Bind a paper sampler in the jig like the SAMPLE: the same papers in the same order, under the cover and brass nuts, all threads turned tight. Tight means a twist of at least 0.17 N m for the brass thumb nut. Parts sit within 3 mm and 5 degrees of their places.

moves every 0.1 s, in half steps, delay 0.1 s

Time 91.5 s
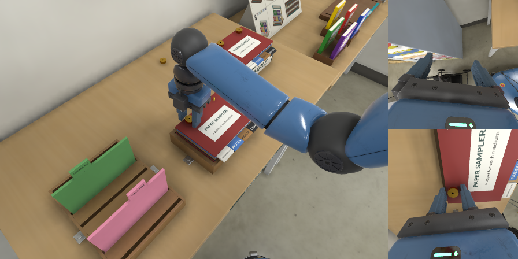C554 R497636353500600500588500452035e557583300 L452597192436576510569551551094e560588175

R500498500500402500500
R500498500500420500500
R500498500500446500500
R500500500500476500500
hold
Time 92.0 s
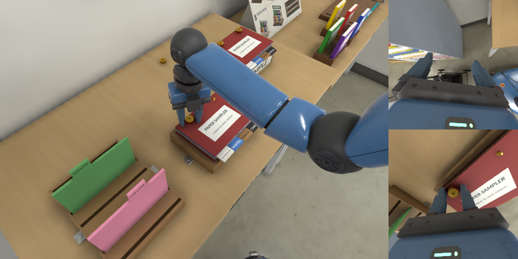C554 R497636353500600500595500532035e557583300 L452597192436576510569551551094e560588175

hold
R502498499500500500465
hold
R500500500
hold
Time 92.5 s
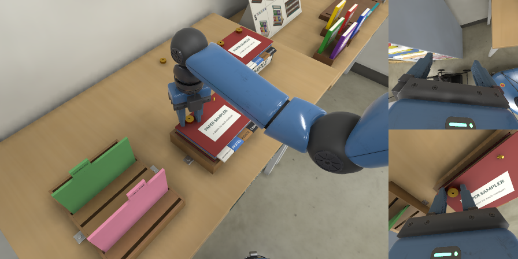C554 R498636352500600500594500534032e557583300 L452597192436576510569551551094e560588175

hold
hold
R500500500500516500500
R500500500500542500500
R500500500500570500500
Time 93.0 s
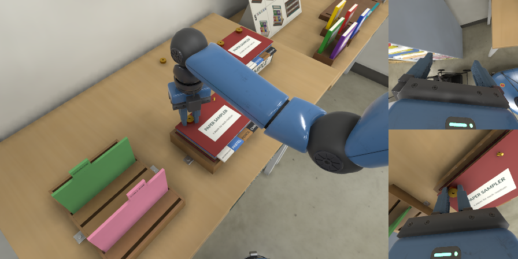C554 R497636353500600500597500525022e557583300 L452597192436576510569551551094e560588175

R500500500500592500500
R500500500500604500500
R500500500500608500500
R502500499500608500500
R502500499500608500500
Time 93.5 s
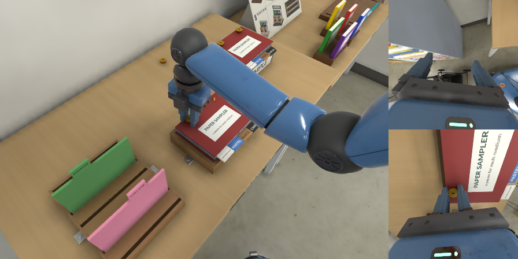C554 R497636353500600500579500438022e557583300 L452597192436576510569551551094e560588175

R502500499500608500500
R502500499500610500500
R502500499500610500500
R502500499500608500500
R501500498499608498500
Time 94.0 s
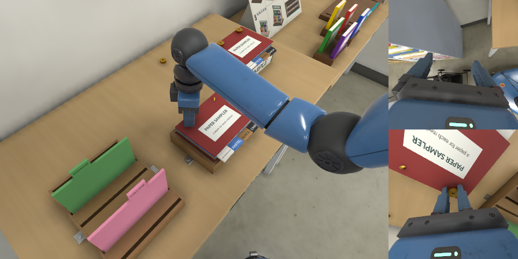C554 R497636353500600500487500401022e558583300 L452597192436576510569551551094e560588175

R501500498499610498500
R501500498500610500500
R501500498500608500500
R501500498500608500500
R501500498500608500500
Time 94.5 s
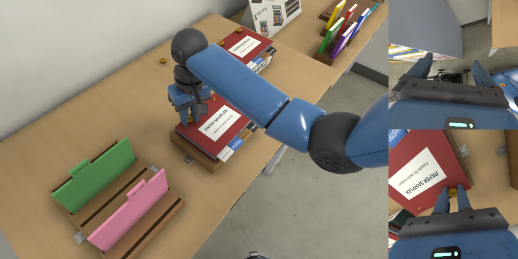C554 R497636353500600500408500462022e558583300 L452597192436576510569551551094e560588175

R501498498500608500500
R501498498500608500500
R501498498500608500500
R501498498500608500500
R499498498500610500500
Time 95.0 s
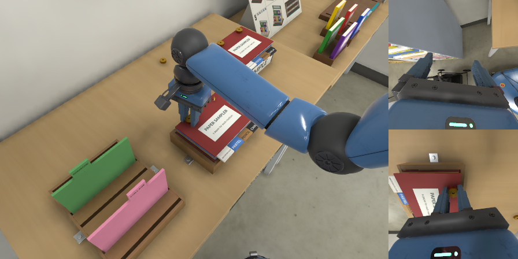C554 R498637353500600500420500560022e558583300 L452597192436576510569551551094e560588175

R499498498500610500500
R499498498500608500500
R499498498500608500500
R499498498500600500500
R499498498500582500500
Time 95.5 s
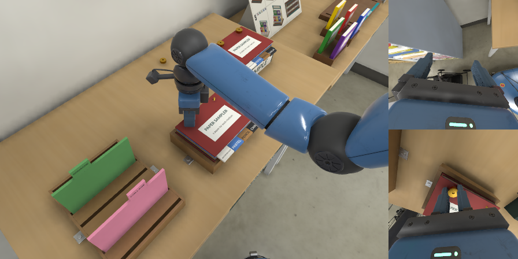C554 R498637353500600500511500599022e558583300 L452597192436576510569551551094e560588175

R499498498500554500500
R500498500500524500500
hold
hold
R499498498500500500513
hold
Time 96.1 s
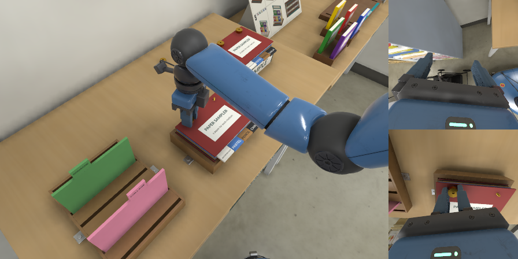C554 R498637353500600500543500590022e557583300 L452597192436576510569551551094e560588175

hold
hold
hold
hold
R501500502500494500500
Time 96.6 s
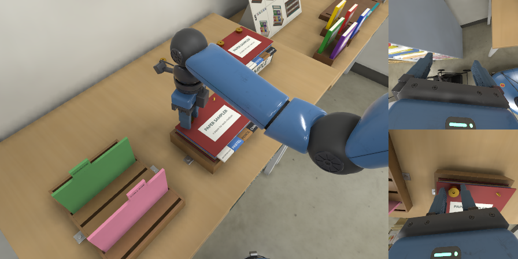C554 R497636352500600500543500590035e557583300 L452597192436576510569551551094e560588175

R501500502500472500500
R500500500500446500500
R500500500500418500500
R500500500500400500500
R500498500500394500500
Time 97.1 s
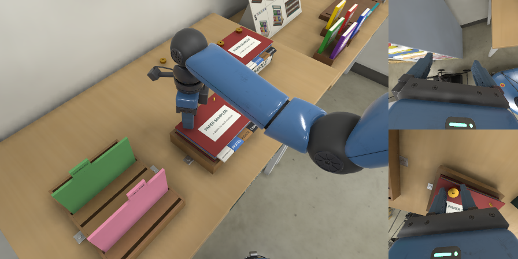C554 R497636353500600500504500600035e557583300 L452597192436576510569551551094e560588175

R500498500500392500500
R500500500500392500500
R500500500500390500500
R500500500499390498500
R502500499499392498500
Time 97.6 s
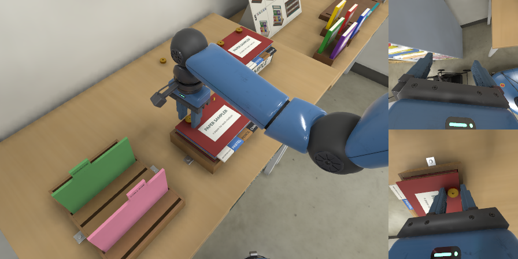C554 R497636353500600500416500555035e557583300 L452597192436576510569551551094e560588175

R500500500498392501500
R500498500498392501500
R500498500500392500500
R500500500500392500500
R500500500500392500500
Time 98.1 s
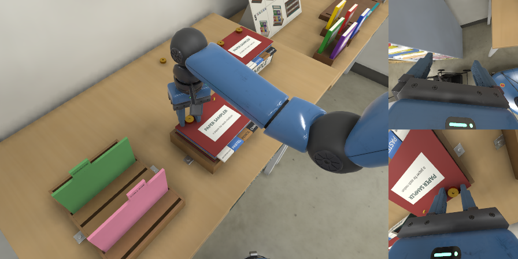C554 R497636353500600500410500456035e557583300 L452597192436576510569551551094e560588175

R500498500500390500500
R500498500500390500500
R500500500500392500500
R500500500500392500500
R502500499500392500500
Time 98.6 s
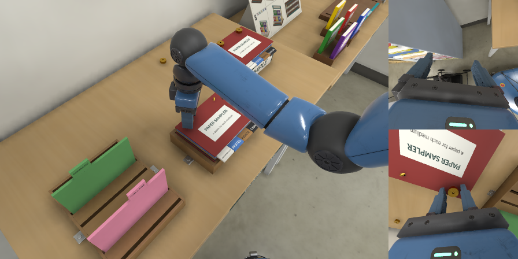C554 R497636353500600500493500400035e557583300 L452597192436576510569551551094e560588175

R502500499500392500500
R500500500500392500500
R500500500500390500500
R500498500500390500500
R500498500500392500500
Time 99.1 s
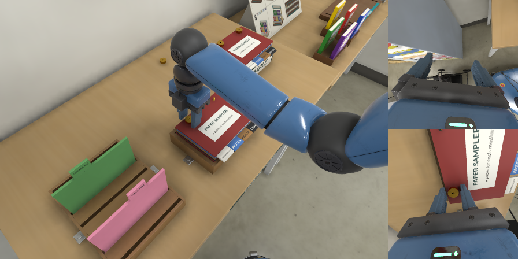C554 R497637353500600500583500444035e557583300 L452597192436576510569551551094e560588175

R500500500500396500500
R500500500500410500500
R499500498500430500500
R499498498500460500500
hold
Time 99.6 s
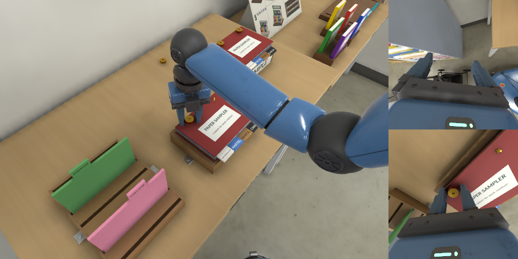C554 R497636353500600500596500529035e557583300 L452597192436576510569551551094e560588175

hold
R500500500500500500465
hold
hold
hold
hold
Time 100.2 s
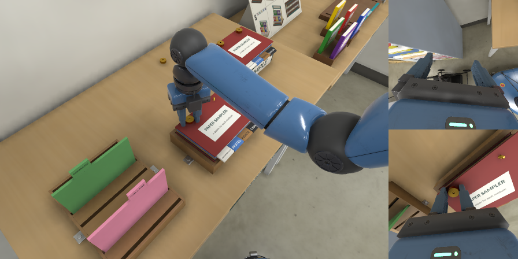C554 R497636352500600500594500534024e557583300 L452597192436576510569551551094e560588175

R500500500
R500500500500506500500
R500500500500528500500
R500500500500554500500
R500500500500578500500
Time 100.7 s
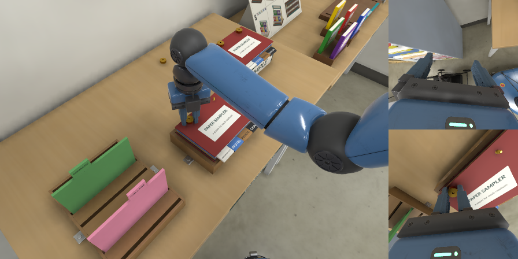C554 R497636352500600500598500520022e557583300 L452597192436576510569551551094e560588175

R500500500500596500500
R500500500500604500500
R500500500500604500500
R500500500500606500500
R500500500500606500500
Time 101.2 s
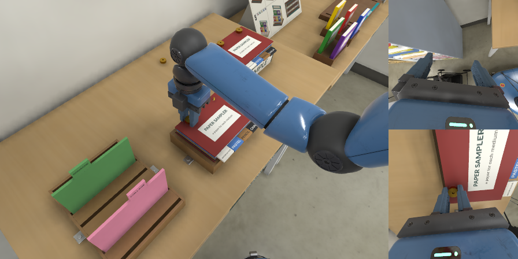C554 R497636352500600500574500433022e557583300 L452597192436576510569551551094e560588175

R500500500500604500500
R500500500500604500500
R502500499500606500500
R502500499500606500500
R502500499500606500500
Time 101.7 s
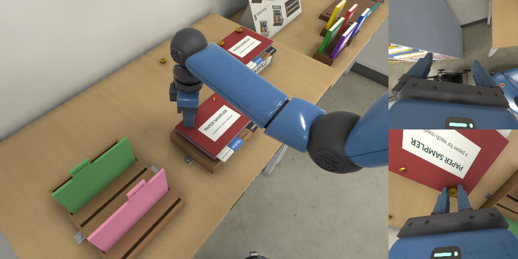C554 R497636353500600500483500401022e557583300 L452597192436576510569551551094e560588175

R502500499500606500500
R500500500500604500500
R500500500500602500500
R500500500500588500500
R500500500500568500500
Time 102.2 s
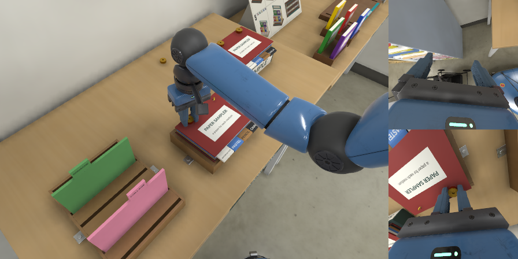C554 R497636353500600500409500458022e557583300 L452597192436576510569551551094e560588175

R500498500500540500500
hold
hold
hold
R502500499500528500500
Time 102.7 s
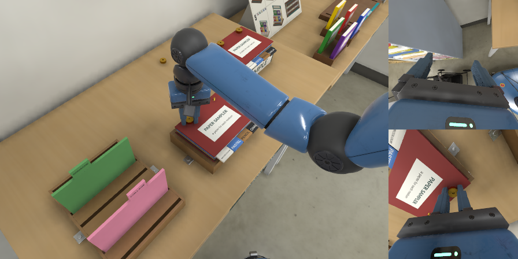C554 R497636353500600500402500481022e557583300 L452597192436576510569551551094e560588175

R502500499500558500500
R502498499500582500500
R500498500500594500500
R500500500500586500500
R502500499500570500500
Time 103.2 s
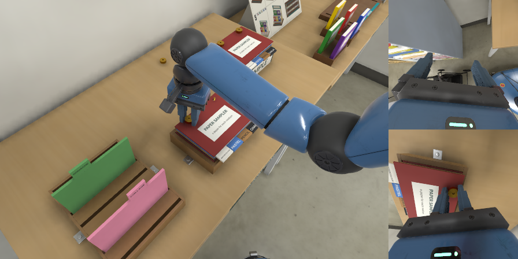C554 R497636353500600500409500542024e557583300 L452597192436576510569551551094e560588175

R501498498500540500500
hold
hold
hold
R502500499500528500500
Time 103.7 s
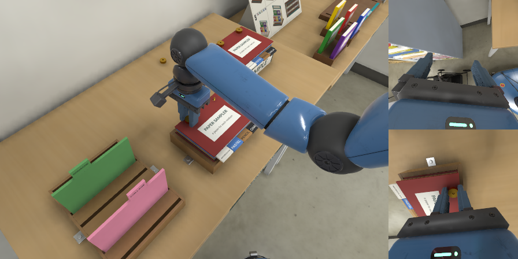C554 R497636353500600500422500563023e557583300 L452597192436577510569551551094e560588175

R502500499500556500500
R502498499499578498500
R502498499499592498500
R502500499500588500500
R502500499500570500500
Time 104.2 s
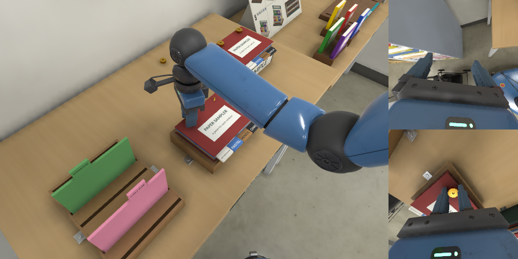C554 R497636353501600500474500597025e557583300 L452597192436576510569551551094e560588175

R501500498500540500500
hold
hold
R500498500500498500523
hold
hold
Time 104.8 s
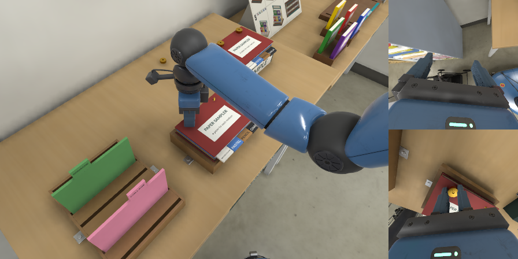C554 R497637353500600500499500600023e557583300 L452597192436576510569551551094e560588175

hold
R500500500500500500500
R500500500
R500496500500498500500
R500484500500486500500
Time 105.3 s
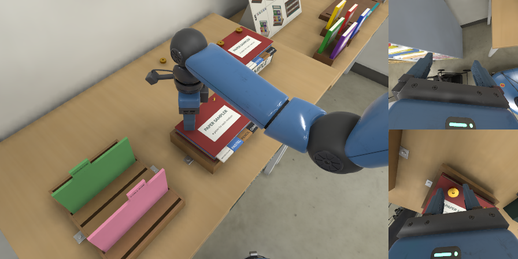C554 R497636353500600500499500600046e557583300 L452597192436576510569551551094e560588175

R504472505500470500500
R515466529500452500500
R527464555500440500500
R536468571500436500500
R541474580500434500500
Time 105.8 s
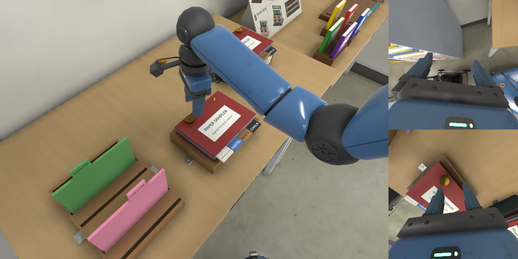C554 R502628361500600500459500591046e557582303 L452597192436576510569551551094e560588175

R542474585500432500500
R542472585500432500500
R542472584499432498500
R541474582499434498500
R542474584500434500500
